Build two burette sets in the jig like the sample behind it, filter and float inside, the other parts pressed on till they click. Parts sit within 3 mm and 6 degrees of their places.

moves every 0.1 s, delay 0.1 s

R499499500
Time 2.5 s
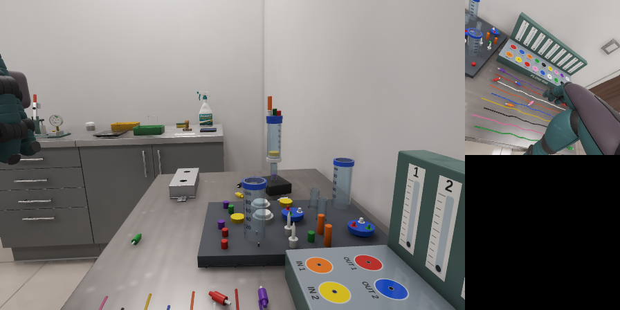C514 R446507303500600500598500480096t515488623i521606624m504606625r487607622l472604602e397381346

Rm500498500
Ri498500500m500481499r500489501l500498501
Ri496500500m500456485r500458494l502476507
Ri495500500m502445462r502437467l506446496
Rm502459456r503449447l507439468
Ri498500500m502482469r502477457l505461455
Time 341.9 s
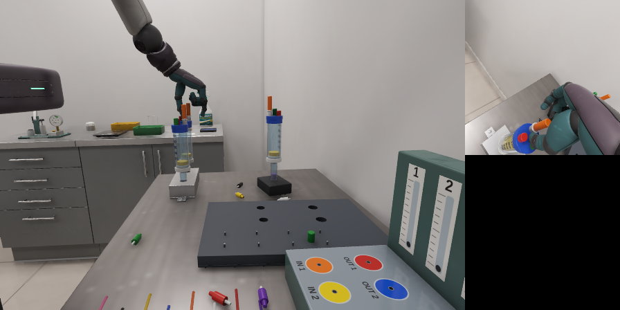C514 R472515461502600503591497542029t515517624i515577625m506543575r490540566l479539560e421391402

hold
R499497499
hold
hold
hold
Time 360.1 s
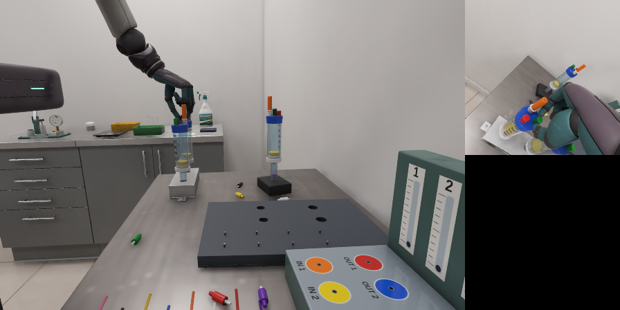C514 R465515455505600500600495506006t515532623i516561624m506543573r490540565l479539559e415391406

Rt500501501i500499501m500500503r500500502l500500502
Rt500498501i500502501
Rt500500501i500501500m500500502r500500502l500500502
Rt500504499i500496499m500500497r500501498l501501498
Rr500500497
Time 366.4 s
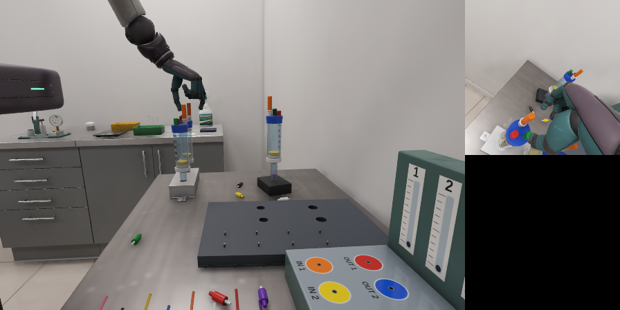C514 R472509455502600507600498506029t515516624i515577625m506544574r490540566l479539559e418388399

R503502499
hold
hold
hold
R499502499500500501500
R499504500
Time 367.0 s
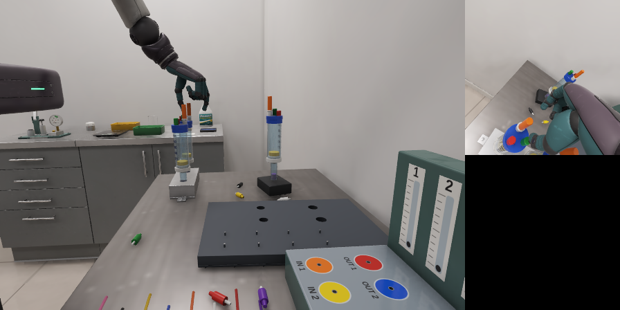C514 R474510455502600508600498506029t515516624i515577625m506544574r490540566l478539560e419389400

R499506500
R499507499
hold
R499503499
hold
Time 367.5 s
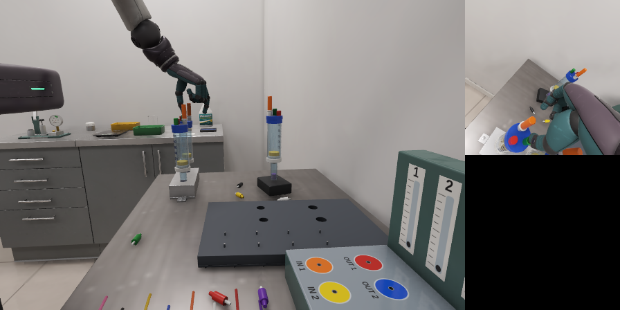C514 R474512455500600508600499506029t515516624i515577625m506544574r490540566l478539560e420390401

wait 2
R499504499
R499507499t501499500
R499509499
R499511499
R498513499t502499501
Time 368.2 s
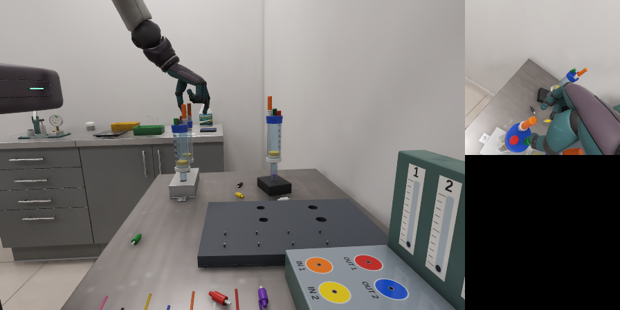C514 R474512455500600508600500506029t514516624i515577625m506544574r490540566l478539560e420390401

R498514500
R498514500
R498515499
Rt503498502
R499514499500501498500
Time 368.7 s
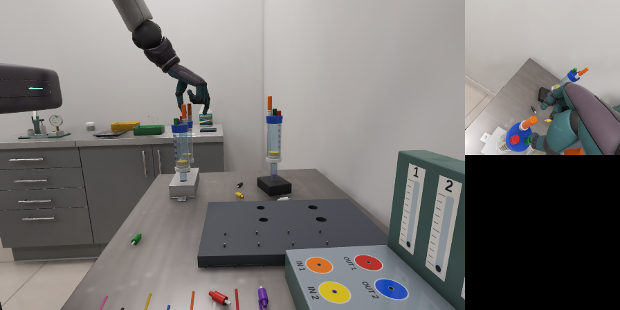C514 R474513456499600508600501506028t514517624i515577625m506544574r490540566l478539560e421391401

R499513499t504497502
R498512499
R498511499
R498510500t505499501
R499508500
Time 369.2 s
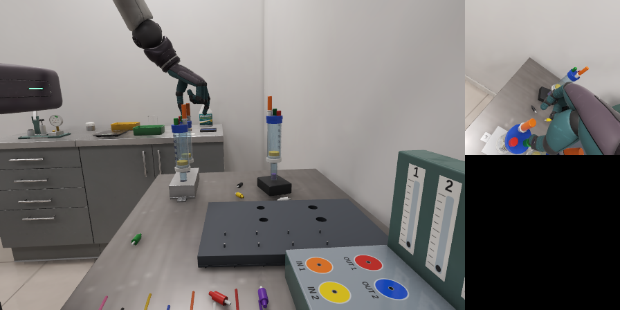C514 R474513455498600509600501505032t514513625i515577625m506544574r490540566l478539560e421391401

R499505499
R499503499t505504500
R499501499t505505500
Rt505506500
R499500499t504505500
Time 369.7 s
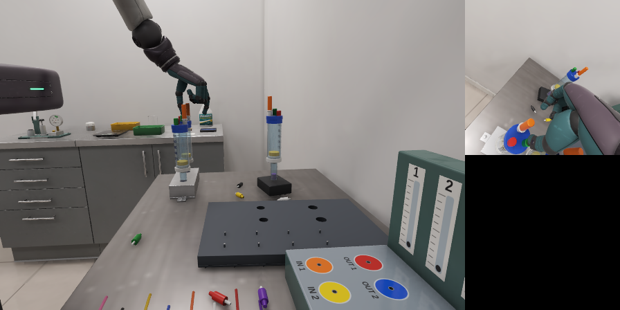C514 R474512455499600508600501505031t516514625i515577625m506544574r490540566l478539560e421390400

hold
Rt502502500
Rt500501500
Rt499500500
Rt499499500
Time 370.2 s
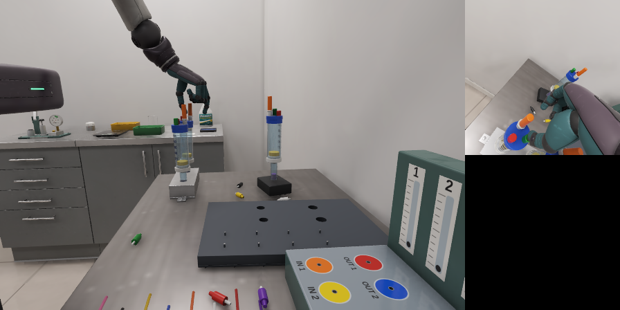C514 R474512455500600508600499505027t518519625i515577625m506544574r490540566l478539560e420390401

Rt499498500
Rt499498500
Rt499498500
R498499499t499498500
R498498499t499498500
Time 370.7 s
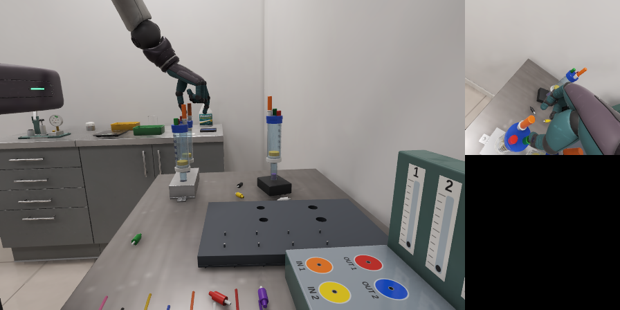C514 R474512455500600508600499505029t516517624i515577625m506544574r490540566l478539560e420390401

R498496499
R499494499
R498493499t500505500i500495500
R495494499t500512500i500488500
R491495499498500499500t500509500i500492500
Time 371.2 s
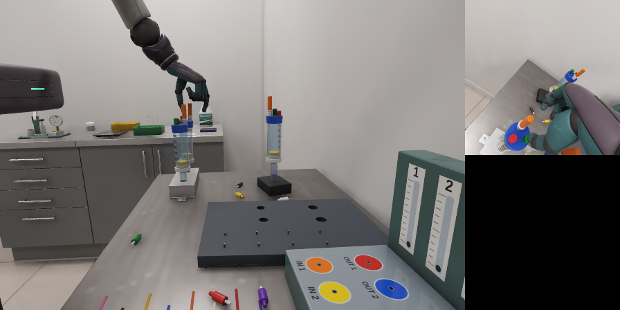C514 R474511455501600508600499505026t515518624i515575626m506544574r490540566l478539560e419389400

R486497500497500498500t500505499i500495499m500500499r500500499l501500499
R482498500495499497500t500502500i500497500m500499500r500500499l501500500
R481500500495500497500t500502499i500496499m500500499
R483501500495500497500t501508498i501491498m500500498r500500498l500500498
R486503500t500501500i500499500m500501500r500500501l500499500
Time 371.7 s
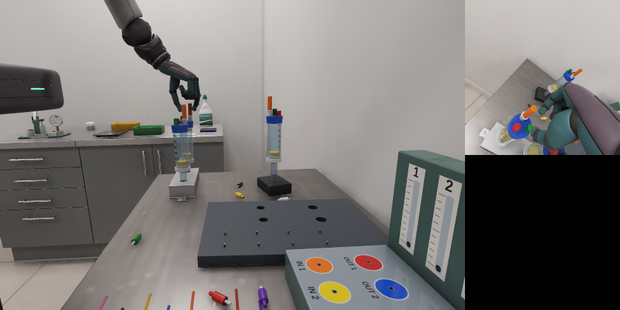C514 R468510455504600503600496506012t515527624i516565625m506543574r490540566l479539559e416389401

R490503499498500499500t500504499i500496499m500500499r500500499l500500499
R494503499t499498501i499503501m500500502r500500501l500500501
Rt500505499i500495499m500500499r500500499l500500499
R498500499t500498501i500502501m500500501r500500501l500500501
Rt500498501i500503501m500500501
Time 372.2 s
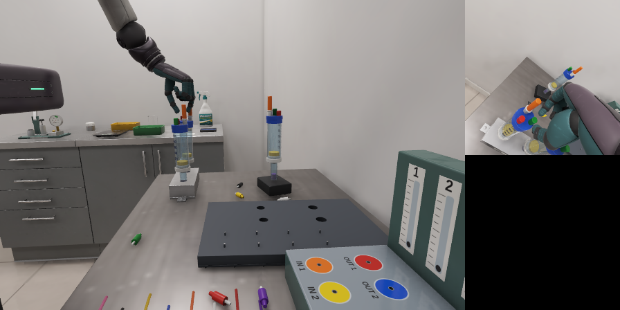C514 R465511455505600501600495506006t515531623i516561624m506544573r490540565l479539558e415389402

hold
hold
R501503500499500500500
R502507502499500501500t500501500i500499500
R502512502498500501500t500506499i500495499m500500498r500500499l500500499
R501513501498500501500t500501500i499500500m499500500r499500500l501500500
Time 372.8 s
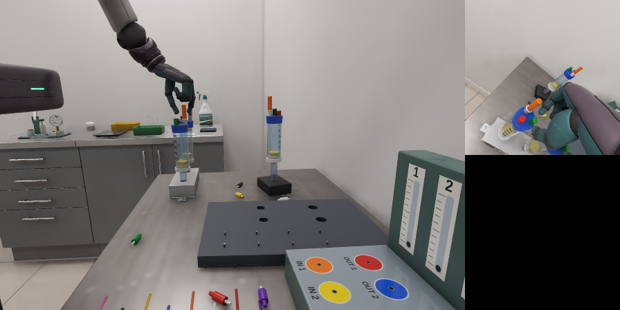C514 R465512456505600500600495506011t515528624i516565626m506544574r490540566l479539559e415390403

R500510500t500504499i500496499m500500499r500500499l500500499
R500505499t500499500i500501500m500500501r500500501l500500501
hold
Rt500502501i500497501
Ri500497501
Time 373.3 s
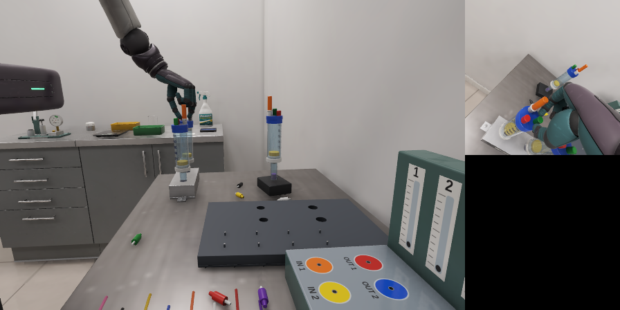C514 R466516456504600498600496506007t515531624i516562625m506543574r490540566l478539560e417392406

Rt500504500i500495500
Rt500505500i501493500
Rt500503500i501495500
Rt500504499i501495498m500500499r500500499l501500499
Rt501506498i501494497m500500497r500500497l501500497
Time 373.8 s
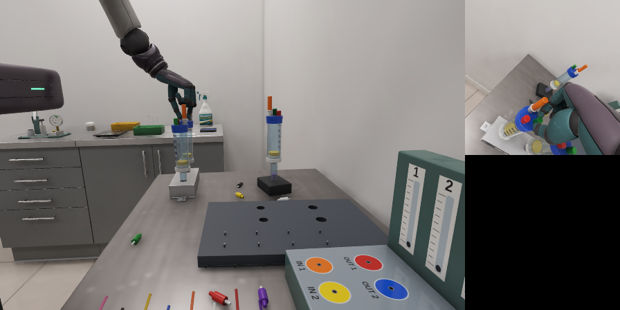C514 R466515456504600498600496506002t515534625i516558627m506544574r490540566l478539560e417392406

R499499499t501509497i501493497
R499497499t501509498i501492498m500500497r500500497l500500497
R499496499m500500497r500500497l500500498
R499495499
Rm500500497r500501498l500501498
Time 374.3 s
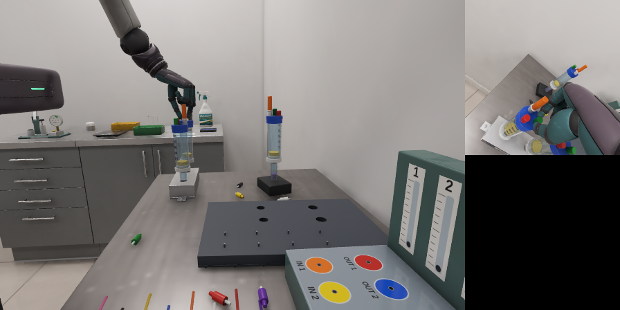C514 R466515456504600498600496506001t515535625i516558626m506544570r490540562l479539556e417392405

R499497499
hold
Rm500500498r500501498
hold
hold
R496499500500505499500
